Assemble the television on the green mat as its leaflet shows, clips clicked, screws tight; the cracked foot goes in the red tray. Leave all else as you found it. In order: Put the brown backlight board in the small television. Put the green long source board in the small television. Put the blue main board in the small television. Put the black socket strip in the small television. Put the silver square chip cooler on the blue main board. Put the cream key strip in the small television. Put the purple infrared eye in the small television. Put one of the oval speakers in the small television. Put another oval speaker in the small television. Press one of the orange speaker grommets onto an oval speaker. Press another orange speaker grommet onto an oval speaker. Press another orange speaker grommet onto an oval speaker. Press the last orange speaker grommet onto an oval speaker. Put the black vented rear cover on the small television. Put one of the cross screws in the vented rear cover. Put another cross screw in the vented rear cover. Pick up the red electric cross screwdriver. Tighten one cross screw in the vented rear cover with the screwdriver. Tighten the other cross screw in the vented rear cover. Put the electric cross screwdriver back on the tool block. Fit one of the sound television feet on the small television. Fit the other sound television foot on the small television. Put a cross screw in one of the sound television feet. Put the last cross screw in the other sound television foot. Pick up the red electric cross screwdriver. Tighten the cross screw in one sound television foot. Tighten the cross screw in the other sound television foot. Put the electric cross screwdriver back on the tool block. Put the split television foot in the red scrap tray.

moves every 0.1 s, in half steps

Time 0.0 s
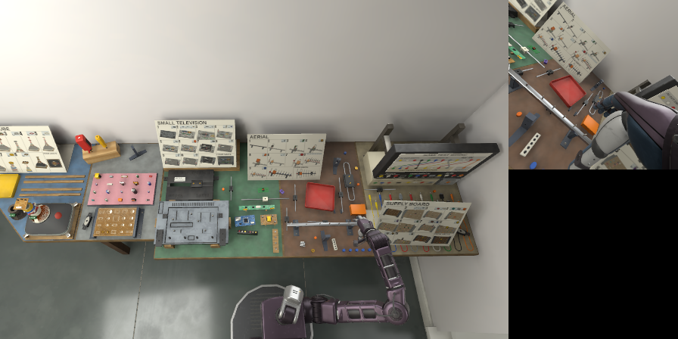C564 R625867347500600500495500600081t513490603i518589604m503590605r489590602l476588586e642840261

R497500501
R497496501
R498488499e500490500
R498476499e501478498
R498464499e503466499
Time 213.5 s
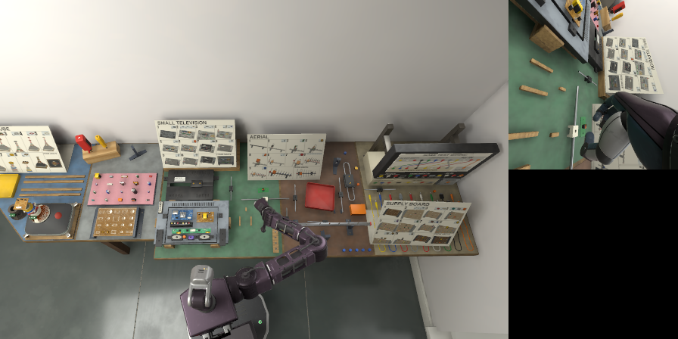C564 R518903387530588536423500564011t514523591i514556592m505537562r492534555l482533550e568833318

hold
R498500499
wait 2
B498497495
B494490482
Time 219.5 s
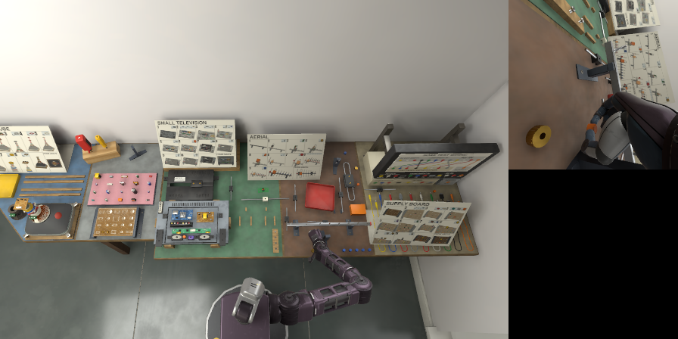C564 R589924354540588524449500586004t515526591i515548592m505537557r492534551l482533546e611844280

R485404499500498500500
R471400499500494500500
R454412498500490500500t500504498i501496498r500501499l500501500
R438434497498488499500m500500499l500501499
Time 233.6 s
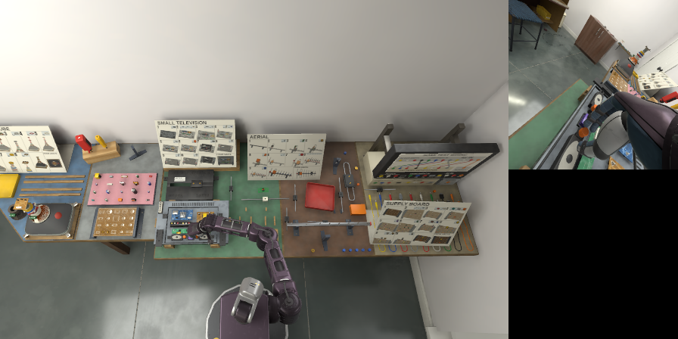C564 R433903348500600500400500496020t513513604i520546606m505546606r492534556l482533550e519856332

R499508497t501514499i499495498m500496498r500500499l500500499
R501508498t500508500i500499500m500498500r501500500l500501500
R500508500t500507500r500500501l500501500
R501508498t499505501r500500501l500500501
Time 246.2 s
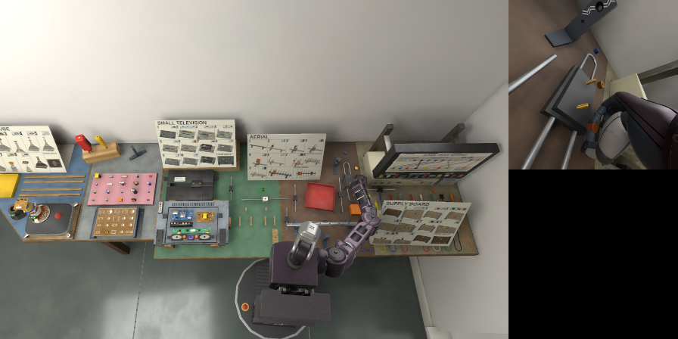C564 R658931431532595492524500597005t515526590i516549591m505537562r492534555l482533549e636860352

Rr500500497l501500498
Ri500498500m500500497l501500498
Rm500500497r500500498
R496490498r500500498l500500498
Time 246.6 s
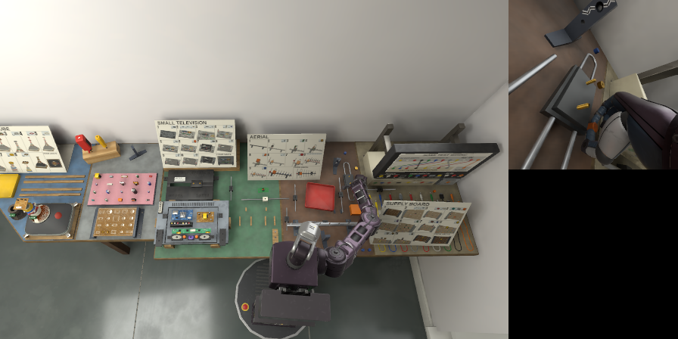C564 R658931431532595492524500597004t515526590i515549592m505537558r492534553l483533547e636860352

R496480498t500503500i501496499
R494458499t500503499m500500499r500501498l500501499
R486434502t500504499l500501499e526462493
R473410504i500496498m500500499
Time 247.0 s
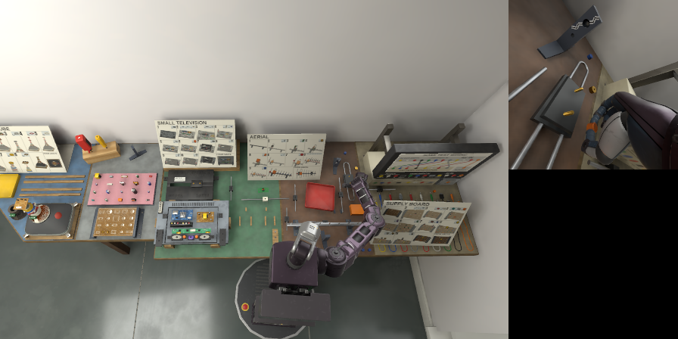C564 R656922432532595493524499597004t515526590i516548592m505537557r492535550l482534546e639856350

R460394504m500500499r500500499
R450392501500498500500t501505498m500500498r499501499l500501499
R446404499500496500500t501506498i501495498r499501498
R437428496497494501500i501494497m500501498l500501498
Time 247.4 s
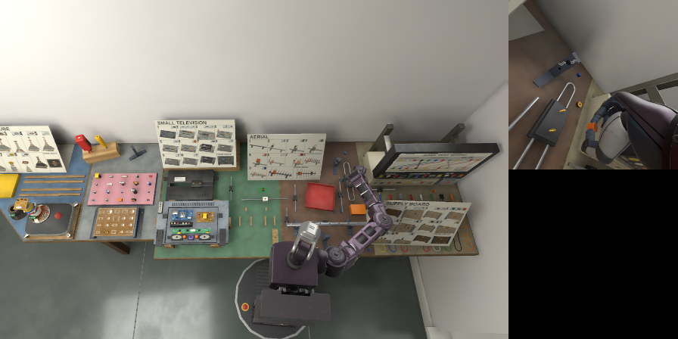C564 R647903432532594494523499597003t515527590i515548592m505537555r491536549l482535545e644847348

R426452495497494501500r500501498
R414470496499492502500t500506497m500501498
R408484495500492500500e488494519
R399492495500490500500
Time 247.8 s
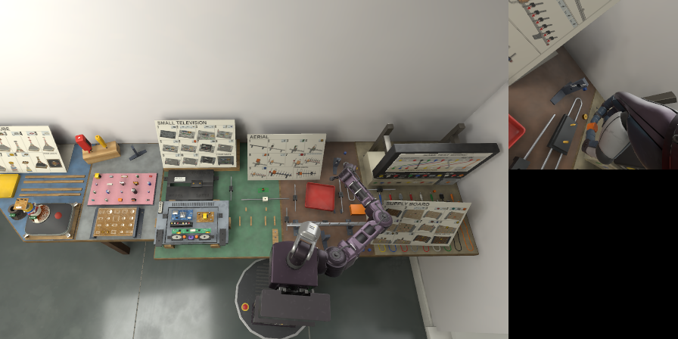C564 R630898432532595495518499598004t514527590i515548592m505538553r491536548l482535543e643845350

R384496494500488500500
R373498493500488500500
R367500492500488500500e455498547
R367500492498486499500e452472554
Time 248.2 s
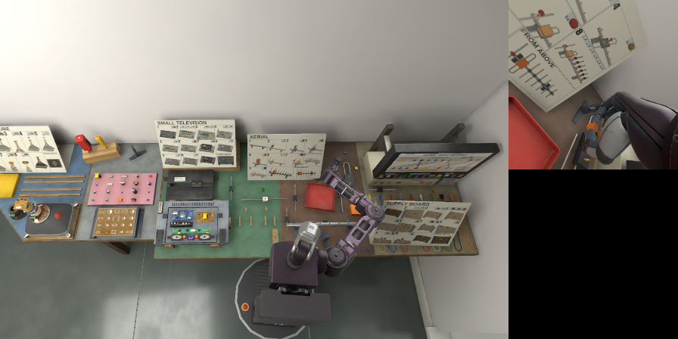C564 R610898431532595497511499599004t514527590i515548592m505538553r491536548l482535543e636847357

R364498492498486499500e444450561
R367498492499486502500e430444565
R367498492499488502500e420440562
R369498492500488500500e412452556
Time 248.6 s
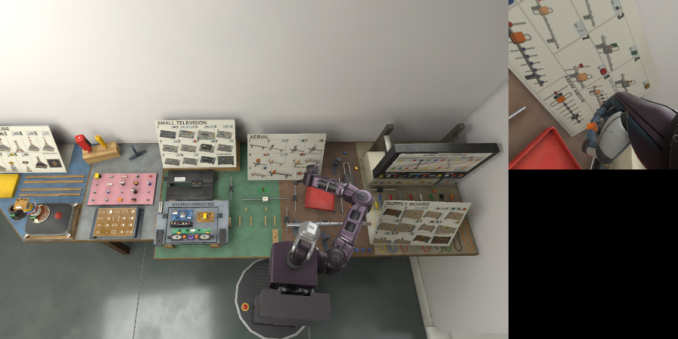C564 R581898430533595500500500600004t514527590i515548592m505538553r491536548l482535543e623837370

R369498492500488500500e411478546
R367498492500486500500e408500538
R368498490500486500500t501504499i501496498e407508531
R365498491500486500500t501503499i501497498m500499502r500499501l500500501e401512525
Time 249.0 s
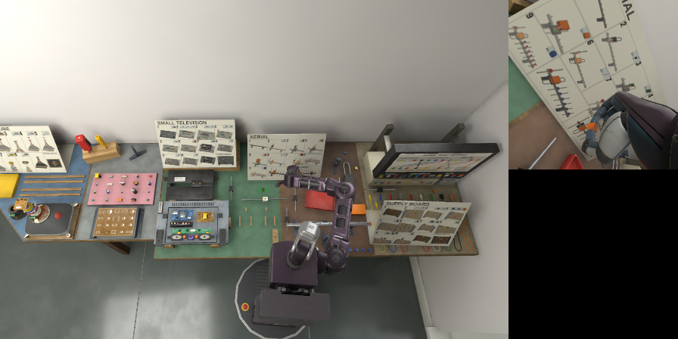C564 R555898429533594503491500600004t514527590i515548592m505538553r491536548l482535543e605834378

R365500491500486500500m500499503l500499501e395512520
R371500492500488500500r500499502l501499502e399508513
R385500492502488501500i500497499m500500502e404510506
R409498493502490501500e425508501
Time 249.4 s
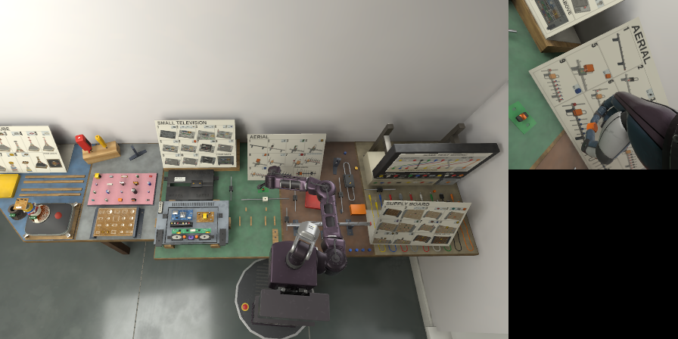C564 R532898428533594505483500599004t515526591i516548592m505537556r492535550l482534545e585836381

R437496495e449510498
R466500496i501496498e477514497
R486498497
R496500498500498500500
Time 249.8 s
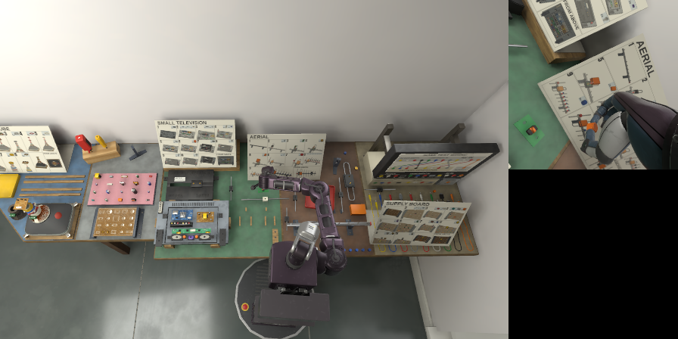C564 R525898428532594506482500598004t515526590i516548592m505537556r492535550l482534545e578838381

Rt500504499m500500499
Rr500500499l500500499
hold
Rt501504498
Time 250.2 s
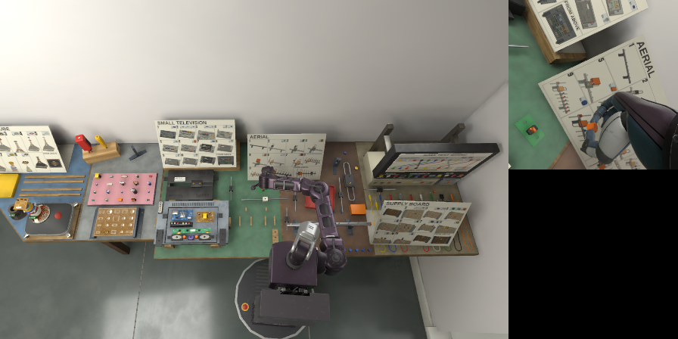C564 R525898428532594506481500598003t514527591i516548592m505537555r492535549l482534544e578838381

Ri500495498
Rt501505498m500500499r500501499
hold
hold
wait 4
